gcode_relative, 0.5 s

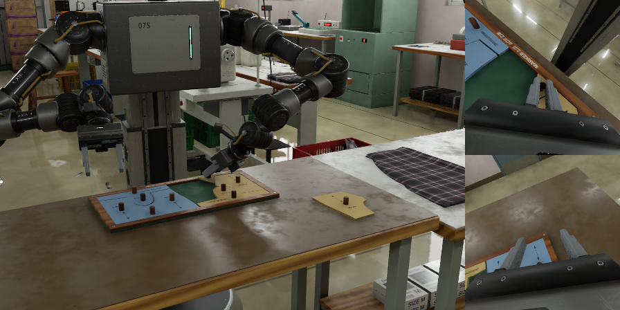R 456 -248 141, 76 -6 -65, -8 -100 0, 70. L 299 73 37, -59 -48 -65, -64 77 0, 12. Camera 1723 -382 563, -89 33 -30, 35 94 -1

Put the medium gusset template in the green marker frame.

T2 G91 G1 X-2.6 Y2.4 Z-7.3 A0.0 B0.0 C0.0 S0.0
